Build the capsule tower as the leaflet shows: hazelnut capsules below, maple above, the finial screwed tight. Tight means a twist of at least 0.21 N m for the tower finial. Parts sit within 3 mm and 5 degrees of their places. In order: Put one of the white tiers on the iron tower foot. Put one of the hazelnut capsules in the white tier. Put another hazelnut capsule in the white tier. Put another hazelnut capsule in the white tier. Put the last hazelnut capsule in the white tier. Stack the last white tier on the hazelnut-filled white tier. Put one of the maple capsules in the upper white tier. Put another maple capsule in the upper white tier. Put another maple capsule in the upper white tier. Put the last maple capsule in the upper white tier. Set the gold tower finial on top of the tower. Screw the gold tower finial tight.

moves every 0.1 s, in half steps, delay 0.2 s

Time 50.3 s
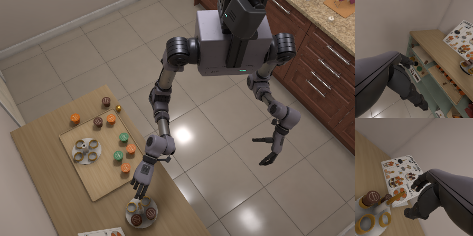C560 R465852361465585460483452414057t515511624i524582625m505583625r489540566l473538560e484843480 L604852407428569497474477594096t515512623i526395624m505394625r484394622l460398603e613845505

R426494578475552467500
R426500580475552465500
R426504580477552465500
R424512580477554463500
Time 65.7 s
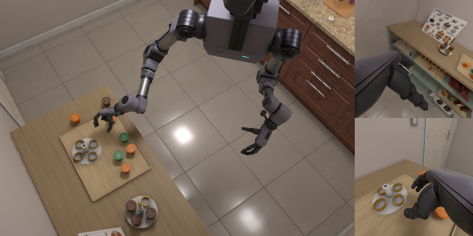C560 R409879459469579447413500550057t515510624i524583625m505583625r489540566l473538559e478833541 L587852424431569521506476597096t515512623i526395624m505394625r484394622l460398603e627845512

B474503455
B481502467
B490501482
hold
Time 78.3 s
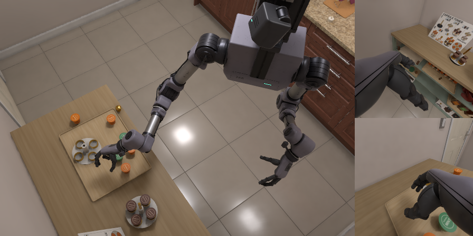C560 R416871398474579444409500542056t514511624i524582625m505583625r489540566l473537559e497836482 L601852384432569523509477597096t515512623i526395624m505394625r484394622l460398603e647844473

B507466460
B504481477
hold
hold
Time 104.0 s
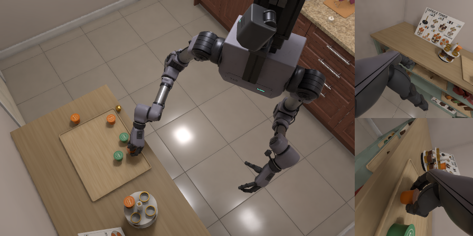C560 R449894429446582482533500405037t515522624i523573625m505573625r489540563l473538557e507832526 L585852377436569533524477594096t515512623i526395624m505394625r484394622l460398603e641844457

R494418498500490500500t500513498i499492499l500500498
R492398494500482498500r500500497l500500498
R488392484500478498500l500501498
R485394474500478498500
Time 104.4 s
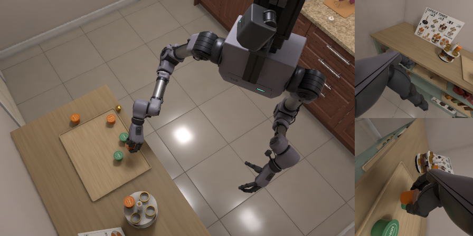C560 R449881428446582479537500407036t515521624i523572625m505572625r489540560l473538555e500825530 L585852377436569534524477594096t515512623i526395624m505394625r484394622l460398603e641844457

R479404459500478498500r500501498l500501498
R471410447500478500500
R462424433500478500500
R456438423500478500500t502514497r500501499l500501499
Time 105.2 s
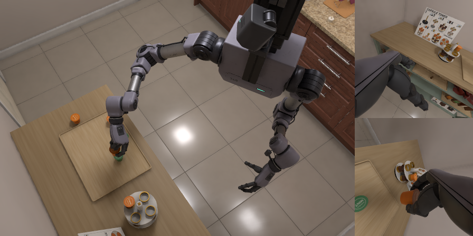C560 R435847404458583463566500425036t515521624i523572625m505572625r488542556l472540551e471809515 L585852377436569533524477594096t515512623i526395624m505394625r484394622l460398603e641844457

R485496466
hold
hold
hold
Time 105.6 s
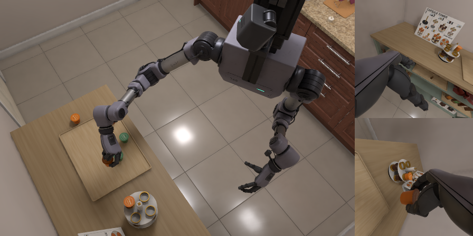C560 R430845392462583459572499431036t515521624i523572626m505572625r488542556l472540551e473818493 L585852377436569533524477594096t515512623i526395624m505394625r484394622l460398603e641844457

R498500500 B500500501
B504503510
B510508527
B516513545
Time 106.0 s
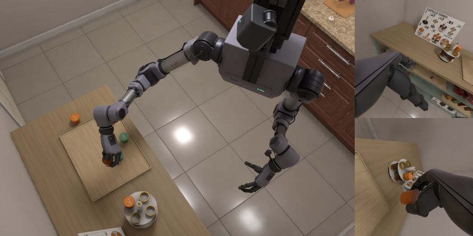C560 R430845392461583460572500431036t515521624i523572626m505572625r488542556l472540551e473818492 L585852377436569533524477594096t515512623i526395624m505394625r484394622l460398603e641844457

B520517556
B522518560
B521517556
B517514548
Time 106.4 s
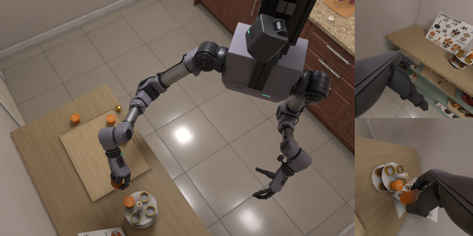C560 R446845361467583454581500441036t515521624i523572626m505572625r488542556l472540551e474818470 L601852367432569524510477597096t515512623i526395624m505394625r484394622l460398603e645844456

B511509531
hold
hold
hold
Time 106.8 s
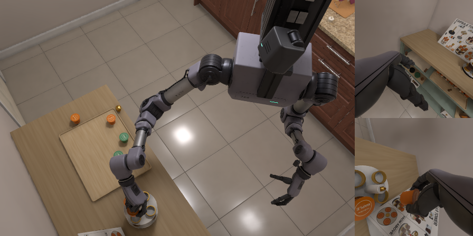C560 R463845335473583451587500452036t515521624i523572626m505572625r488542556l472540551e478818444 L616852361430569515498477597096t515512623i526395624m505394625r484394622l460398603e649844454

hold
hold
hold
R498522500502490500500
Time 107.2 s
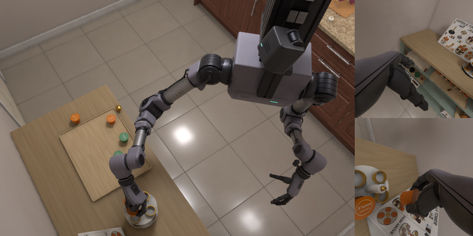C560 R462845337473583451587500451036t515521624i523572626m505572625r488542556l472540551e478818445 L615852362430569516499477597096t515512623i526395624m505394625r484394622l460398603e649844454

R498546500502480500500
R500560498502472500500
R498566500504470500500
R498564500504470500500
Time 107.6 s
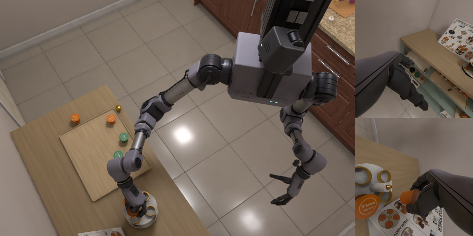C560 R462851336478583449592500460036t515521624i523572626m505572625r488542556l472540551e479819443 L615852362430569516499477597096t515512623i526395624m505394625r484394622l460398603e649844454

R498556502502474500500
R500540500502484500500
R500526500
R500520500
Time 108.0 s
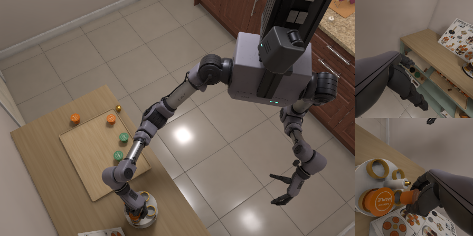C560 R462865336489584447598500480036t515521624i523572626m505572625r488542556l472540551e483820434 L615852362430569516499477597096t515512623i526395624m505394625r484394622l460398603e649844454

R498520502
R500518500
R500518500
R500516500
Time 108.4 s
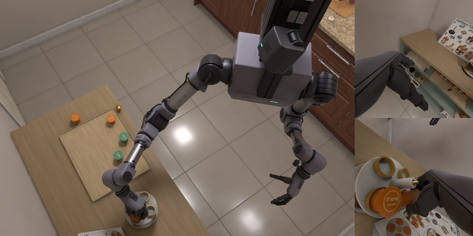C560 R462869336489584448598501481036t515521624i523572626m505572625r488542556l472540551e484821431 L615852362430569516499477597096t515512623i526395624m505394625r484394622l460398603e649844454

R500510500
hold
R498502500t500514497m500493499r500501499
hold
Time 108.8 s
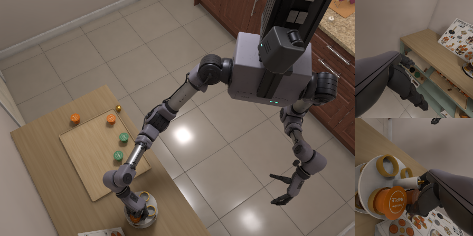C560 R462872336489585448598501481036t515521624i523572626m505572625r488542556l472540551e485821431 L615852362430569516499477597096t515512623i526395624m505394625r484394622l460398603e649844454

R500500500
Rt501510498i500495499m500495499
Rt501503500i500498500m500498500
Rt501500500i500501500m500500499
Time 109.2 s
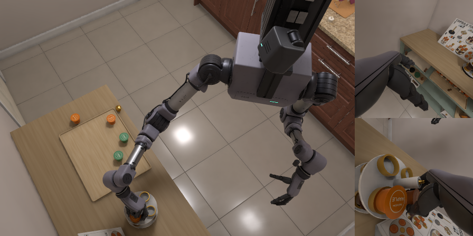C560 R462872336489585448598501481036t514521624i523572626m505573626r488543555l472540551e485821431 L615852362430569516499477597096t515512623i526395624m505394625r484394622l460398603e649844454

Rt500499500m500501500
Ri500501500
Rt500499500i500501500m500501500
Rt500497500i500503500m500503500
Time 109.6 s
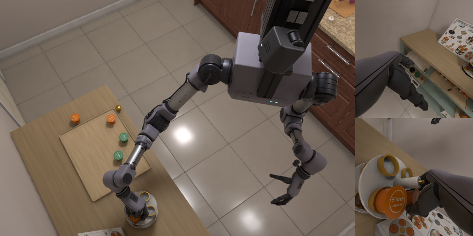C560 R462872336489585448598501481039t514519624i523573626m505574626r488543555l472540551e485821431 L615852362430569516499477597096t515512623i526395624m505394625r484394622l460398603e649844454

Rt500493500i501507500m500506500r500498503l500499502
Rt501492500i501509500m500508500r500499505l500499504
Rr500499505l500499504
Ri500503500r500499506l500499505
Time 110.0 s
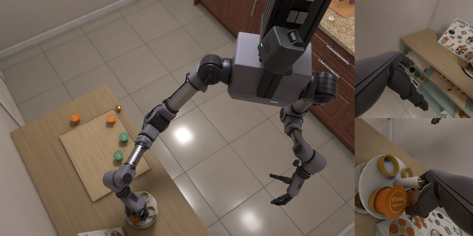C560 R462872336489585448598501481048t514515624i523578626m505578626r488542557l472539552e485821431 L615852362430569516499477597096t515512623i526395624m505394625r484394622l460398603e649844454

Rt500499500r500499505l500499504
R500496500r500499505l500499503
R502470506l500499502
R502440510498504500500
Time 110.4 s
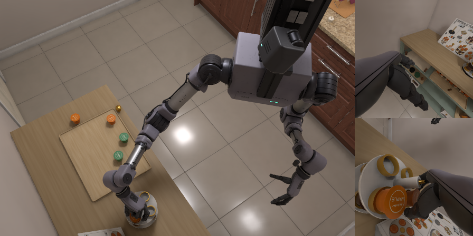C560 R462872336489585448598501481057t515510624i524583626m505583626r489541564l473538558e485821431 L615852362430569516499477597096t515512623i526395624m505394625r484394622l460398603e649844454

R500414508498512500500
R502400504496518500500
R504408500496518500500
R504430500496516498500
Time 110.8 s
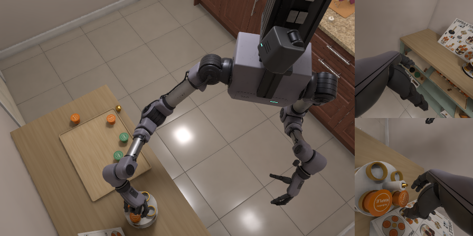C560 R462857338485584448597501475058t515510624i524583626m505583626r489540566l473537559e481820437 L615852362430569516499477597096t515512623i526395624m505394625r484394622l460398603e649844454

R502462498
R500488500500502500500
hold
R500500500
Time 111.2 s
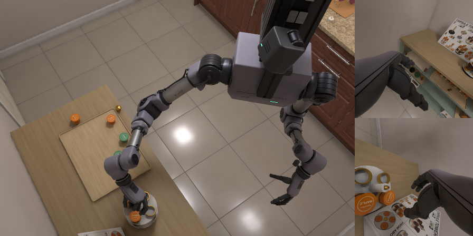C560 R462845338481583447594500466058t515510624i524583626m505583626r489540566l473537559e476816443 L615852362430569516499477597096t515512623i526395624m505394625r484394622l460398603e649844454

hold
hold
R498500500
R498500502
R498500502
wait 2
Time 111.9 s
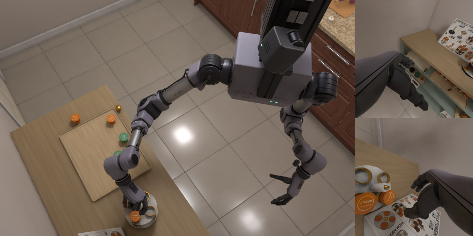C560 R462845338481583448594501466058t515510624i524583626m505583626r489540566l473537559e476816443 L615852362430569516499477597096t515512623i526395624m505394625r484394622l460398603e649844454

B500500499
B498498492
B495495480
B492492465
B488490451
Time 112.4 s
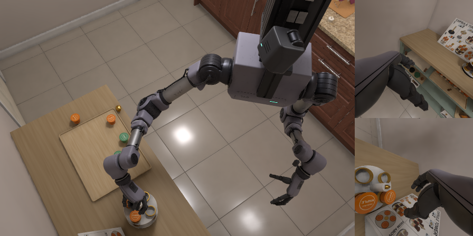C560 R461845339480583448594500465058t515510624i524583626m505583626r489540566l473537559e475815445 L614852361430569516500477597096t515512623i526395624m505394625r484394622l460398603e649844454

B486488441
B484486434
B483485429
B483485429
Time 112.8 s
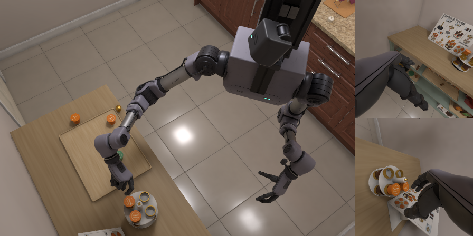C560 R443845364473583451588500453057t515510624i524583626m505583626r489540566l473537559e472815466 L598852366433569526513477596096t515512623i526395624m505394625r484394622l460398603e645844452

B483485429
B484486434
B486488442
B489490453
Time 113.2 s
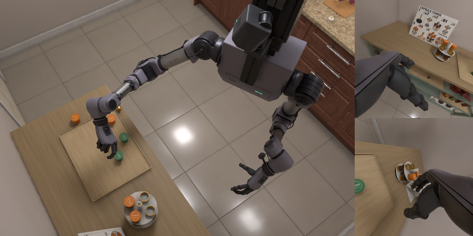C560 R422845409464583458576500435057t515510624i524583626m505583626r489540566l473537559e472815502 L574852376440569540533477591096t515512623i526395624m505394625r484394622l460398603e638845451

B492493466
B496496481
hold
hold
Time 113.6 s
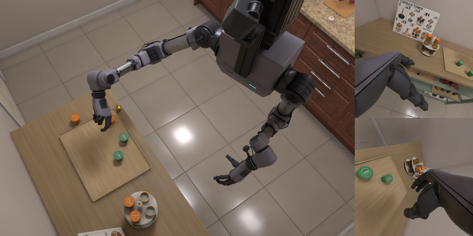C560 R414845441458583463566500425057t515510624i524583626m505583626r489540566l473537559e477815526 L559852387446569548546476585096t515512623i526395624m505394625r484394622l460398603e634845451

hold
hold
hold
hold
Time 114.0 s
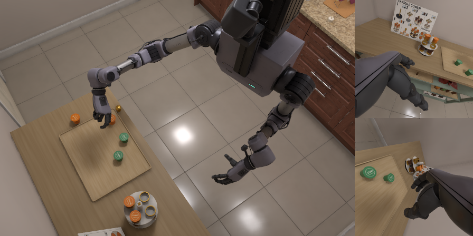C560 R414845443457583464565500424057t515510624i524583626m505583626r489540566l473537559e478815527 L558852387447569549547477585096t515512623i526395624m505394625r484394622l460398603e634844451

R503502526500504500500
R507506552498510502500
R510516576498516502500
R512528584498518502500
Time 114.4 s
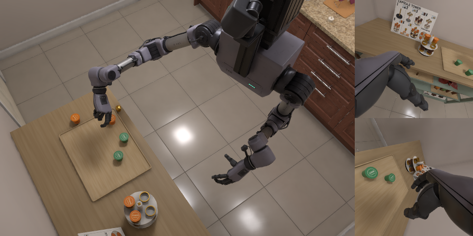C560 R414845447456583465563501422057t515510624i524583626m505583626r489540566l473537559e478814531 L558852387447569549547477585096t515512623i526395624m505394625r484394622l460398603e634844451

R512544580498518502500
R512562572498518504500
R510578558496518504500
R507584542496518502500
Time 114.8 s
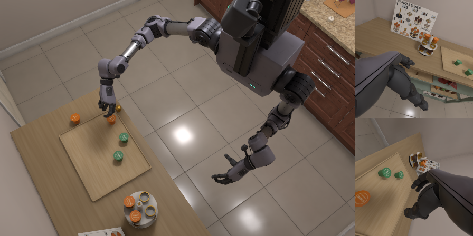C560 R416853464450581471552501414057t515510624i524583626m505583626r489540566l473537559e480799554 L558852387447569549547477585096t515512623i526395624m505394625r484394622l460398603e634844450

R505592528498518502500
R505594520500518504500
R504578510500516504500
R500560504500512502500
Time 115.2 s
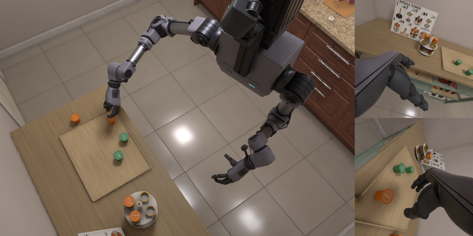C560 R418872473445580476539500408057t515510624i524583626m505583626r489540566l473537559e487803559 L558852387447569549547477585096t515512623i526395624m505394625r484394622l460398603e634844451

R500532500
hold
hold
R500500500
